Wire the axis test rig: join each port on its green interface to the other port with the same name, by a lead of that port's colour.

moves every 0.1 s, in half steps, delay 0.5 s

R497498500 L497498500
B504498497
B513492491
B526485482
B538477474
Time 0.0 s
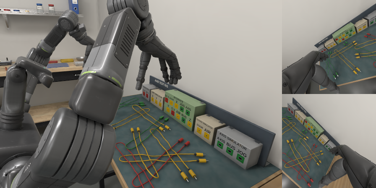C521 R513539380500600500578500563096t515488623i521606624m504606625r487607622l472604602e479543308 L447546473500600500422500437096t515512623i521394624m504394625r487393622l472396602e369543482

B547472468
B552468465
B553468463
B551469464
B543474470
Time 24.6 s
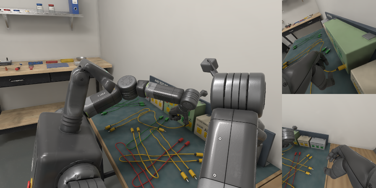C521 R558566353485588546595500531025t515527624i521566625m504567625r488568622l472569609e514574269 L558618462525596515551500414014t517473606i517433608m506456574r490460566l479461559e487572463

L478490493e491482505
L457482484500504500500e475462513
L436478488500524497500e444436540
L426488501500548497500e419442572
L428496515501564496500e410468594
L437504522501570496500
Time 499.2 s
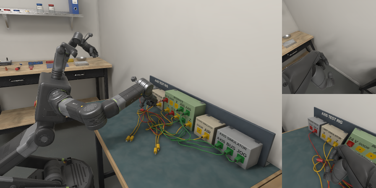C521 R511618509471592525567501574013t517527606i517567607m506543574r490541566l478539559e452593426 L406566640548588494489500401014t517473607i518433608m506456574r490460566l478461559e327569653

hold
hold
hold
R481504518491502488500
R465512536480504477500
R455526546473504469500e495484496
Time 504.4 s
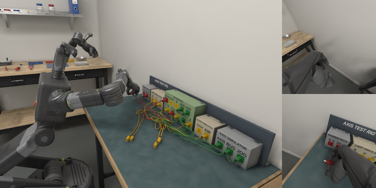C521 R486621567483593533588500547002t516535606i519557608m506545562r490543556l478542551e467580459 L406566640548588494489499401014t517473607i518433608m506456574r490460566l478461559e326569653

Rt504517491
hold
hold
R491498511
R484498523
R479500537e504488534
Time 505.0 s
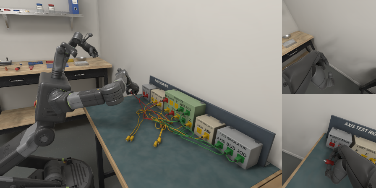C521 R485621568482593533588500547002t516535606i519557608m506545562r490543556l478542551e468580461 L406566640548588494489499401014t517473607i518433608m506456574r490460566l478461559e326569653

R477500540
R477500540500500500500
R479498534
R487498520
R493498510
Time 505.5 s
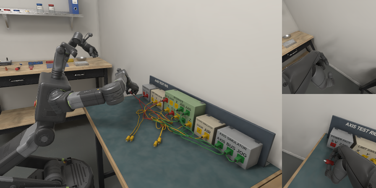C521 R484621570482593533588500547002t516535606i519557608m506545562r490543556l478542551e468579463 L406566640548588494489500401014t517473607i518433608m506456574r490460566l478461559e326569653

hold
hold
hold
R491498515
R484500528
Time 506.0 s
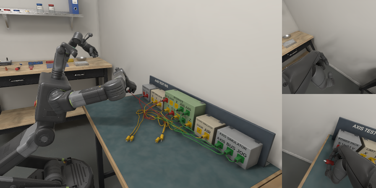C521 R480621578482593533588500547002t516535606i519557608m506545562r490543556l478542551e469577471 L406566640548588494489499401014t517473607i518433608m506456574r490460566l478461559e326569653

R476500537
R478500536
R482498527
R489498514
Rt507516492
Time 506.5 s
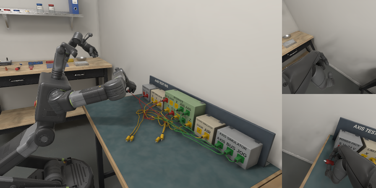C521 R479621579482593533589500546002t516535606i519557608m506545562r490543556l478542551e469577472 L406566640548588494489500401014t517473607i518433608m506456574r490460566l478461559e326569653

hold
hold
R507496488e498496486
R522494471500502500500
R529492462500522500500
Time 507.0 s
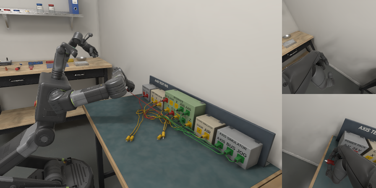C521 R476622585482593533589500546001t514536605i519558608m506545562r490543556l478542551e469577478 L406566640548588494489500401014t517473607i518433608m506456574r490460566l478461559e327569653

R528498464498544499500
R526498470498560499500
R524498476498568499500e493474535
R521498479498568499500e489470547
R521500483498568499500e490476555
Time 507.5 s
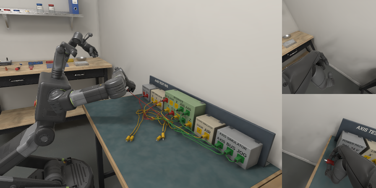C521 R479621582483592534589500545001t516535605i519558608m506545562r490543556l478542551e469577475 L406566640548588494489499401014t517473607i518433608m506456574r490460566l478461559e326569653

R521504489497568500500e490484568
R522504494499570502500e489490573
R520502500498568499500e486492580
R519508502498568499500e486502580
R521506506498568499500e484506583
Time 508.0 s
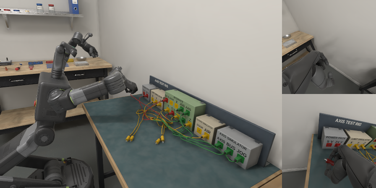C521 R484621577499593538600500502001t517535605i519558608m506545562r490543556l478542551e468572479 L406566640548588494489499401014t517473607i518433608m506456574r490460566l478461559e326569653

R522508504500568500500e482516582
R524510508499566502500e480524585
R527508511500562500500t504515493e475522582
R527512514500546500500e477524569
R529512512500526500500t503516492e485524549
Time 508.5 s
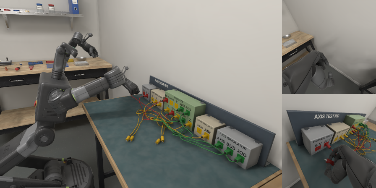C521 R491623576521593530582500443001t517535605i519558608m506545562r490543556l478542551e465570496 L406566640548588494489499401014t517473607i518433608m506456574r490460566l478461559e327569653

R520506507
hold
R500498497501500498500
hold
R498498499
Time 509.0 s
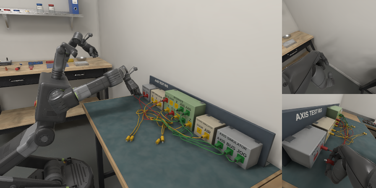C521 R498626579532593517546500411001t517535605i519558608m506545562r490543556l478542551e460574515 L406566640548588494489499401014t517473607i518433608m506456574r490460566l478461559e327569653

hold
hold
hold
hold
R507498500497500508500
R515498504492502517500
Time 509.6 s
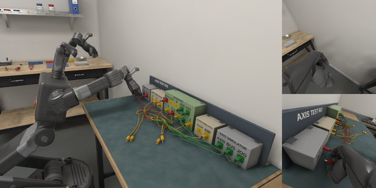C521 R500627579533593516544500410001t515536605i519558608m506545562r490543556l478542551e459576518 L406566640548588494489499401014t517473607i518433608m506456574r490460566l478461559e326569653

R521500506489502521500t504515493i503483490
R519500505490500520500e488534539
R515500504494500511500e491530528
R513500503e494524521
R513496503e492514517
R510498503e494518518
hold
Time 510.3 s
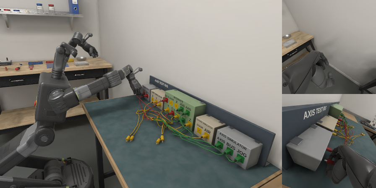C521 R502627580523597511544500410001t515535605i518558609m506545562r490543556l478542551e458578522 L406566640548588494489499401014t517473607i518433608m506456574r490460566l478461559e326569653

R504498501
hold
hold
hold
hold
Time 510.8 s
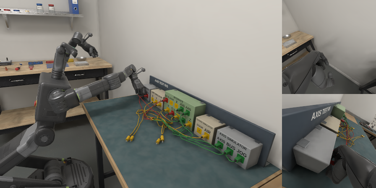C521 R505628581519598509543500410001t514536605i518558609m506545562r490543556l478542551e456583526 L406566640548588494489500401014t517473607i518433608m506456574r490460566l478461559e327569653

hold
R502496501502500494500
R500496503505502491500
R500494503507502488500
R498494503507502485500
R499494502508500483500
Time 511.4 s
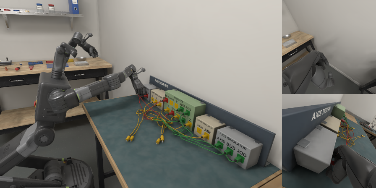C521 R505628581519598509543500410001t514536605i518558609m506545562r490543556l478542551e456584527 L406566640548588494489499401014t517473607i518433608m506456574r490460566l478461559e327569653

R500494503507500485500
R500492503505500491500
hold
hold
hold
